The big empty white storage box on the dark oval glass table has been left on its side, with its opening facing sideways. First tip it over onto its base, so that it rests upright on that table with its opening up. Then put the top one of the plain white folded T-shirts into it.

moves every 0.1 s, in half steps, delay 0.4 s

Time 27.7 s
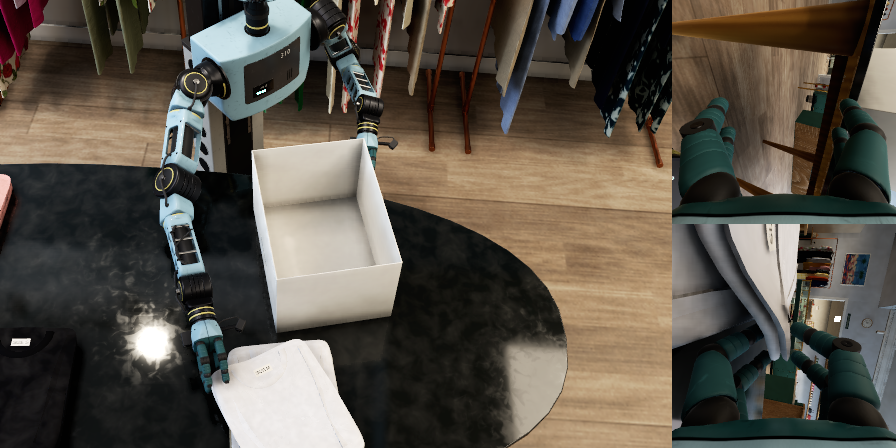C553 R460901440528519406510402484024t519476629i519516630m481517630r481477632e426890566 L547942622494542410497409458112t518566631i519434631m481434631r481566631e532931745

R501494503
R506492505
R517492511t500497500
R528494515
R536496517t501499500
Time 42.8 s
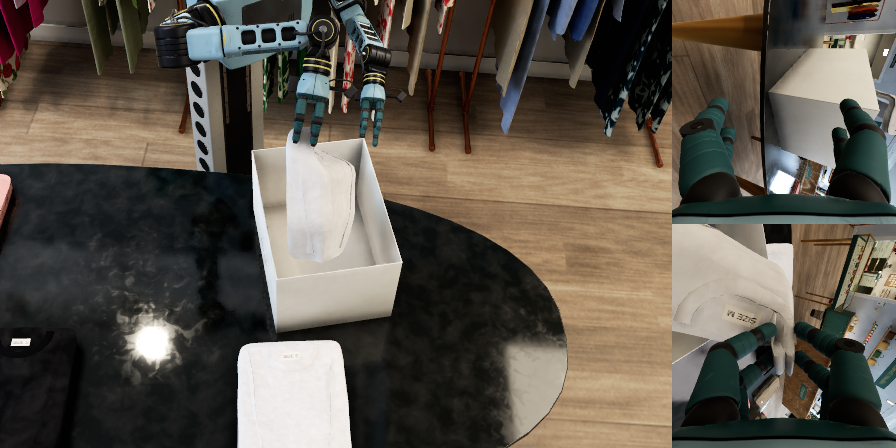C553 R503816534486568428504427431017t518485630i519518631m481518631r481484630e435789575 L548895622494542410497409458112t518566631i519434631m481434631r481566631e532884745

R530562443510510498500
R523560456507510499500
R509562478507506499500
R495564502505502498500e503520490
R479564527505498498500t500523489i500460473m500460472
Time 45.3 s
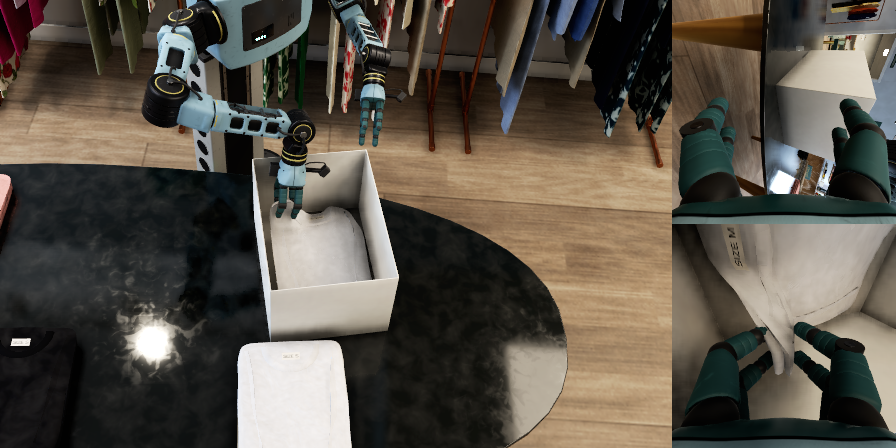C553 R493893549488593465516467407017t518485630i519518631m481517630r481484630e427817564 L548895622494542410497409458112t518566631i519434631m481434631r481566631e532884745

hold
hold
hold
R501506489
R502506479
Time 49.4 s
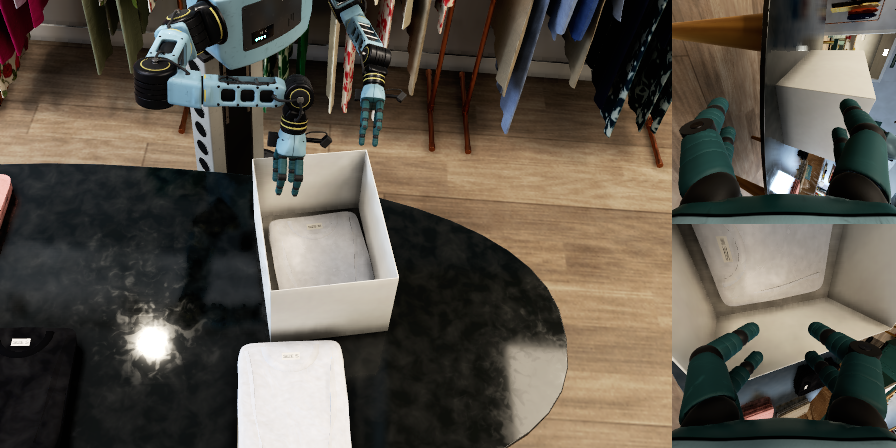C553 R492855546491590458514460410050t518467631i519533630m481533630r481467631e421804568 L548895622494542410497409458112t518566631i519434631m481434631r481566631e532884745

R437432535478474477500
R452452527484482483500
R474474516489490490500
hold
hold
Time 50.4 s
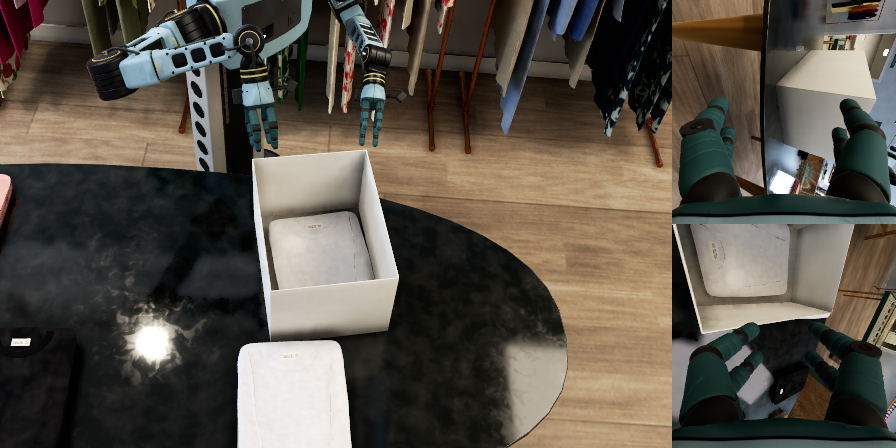C553 R480833552515580443521441422050t518467631i519533630m481533630r481467631e398808574 L548896622494542410497409458112t518566631i519434631m481434631r481566631e532884745

hold
hold
hold
hold
hold
hold
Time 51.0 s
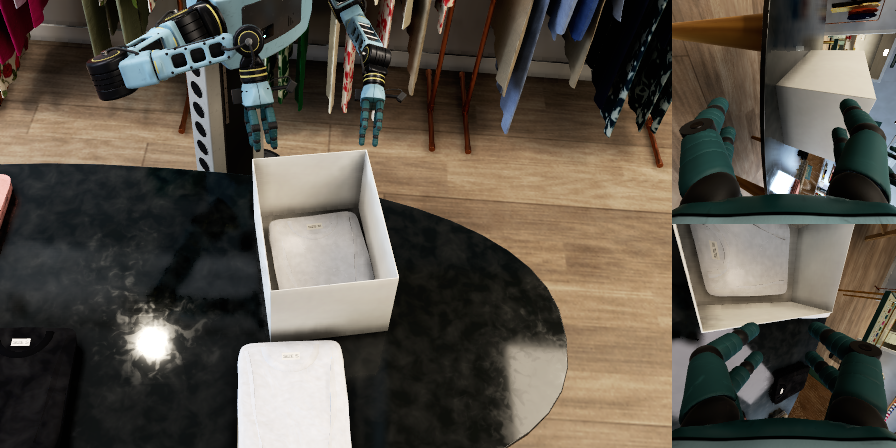C553 R480833552515580443520441422050t518467631i519533630m481533630r481467631e398808574 L548895622494542410497409458112t518566631i519434631m481434631r481566631e532884745

hold
hold
hold
hold
hold
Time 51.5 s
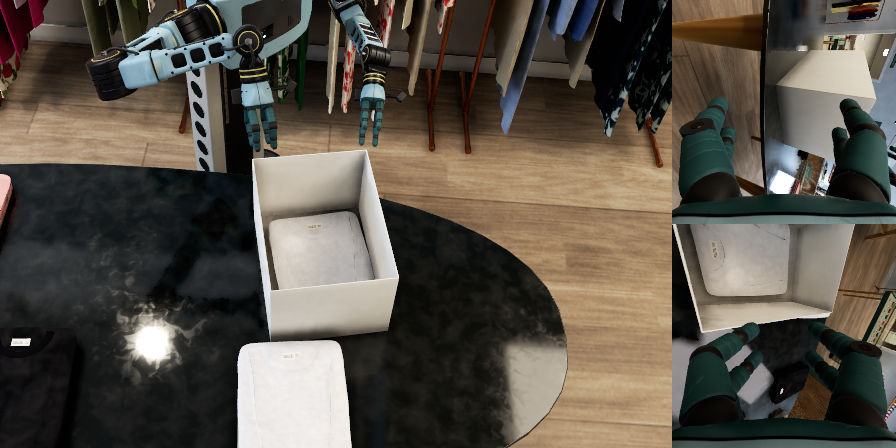C553 R480833552515580443520441422050t518467631i519533630m481533630r481467631e398808574 L548895622494542410497409458112t518566631i519434631m481434631r481566631e532884745

hold
hold
hold
hold
hold
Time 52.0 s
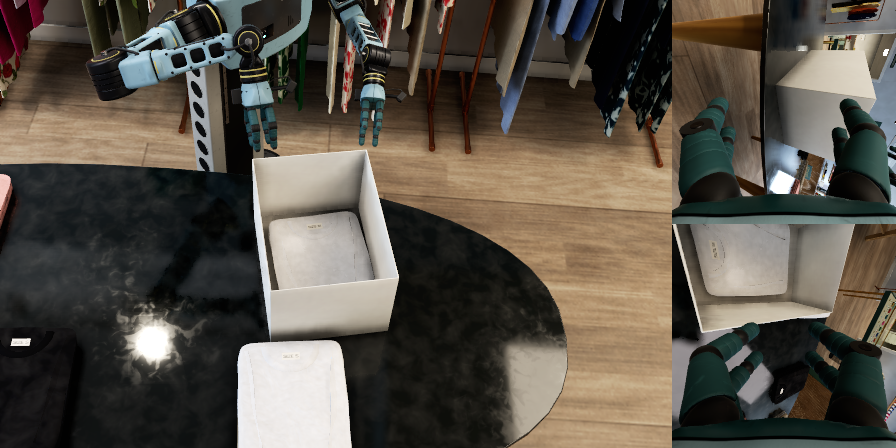C553 R480833552515580443520441422050t518467631i519533630m481533630r481467631e398808574 L548895622494542410497409458112t518566631i519434631m481434631r481566631e532884745

done
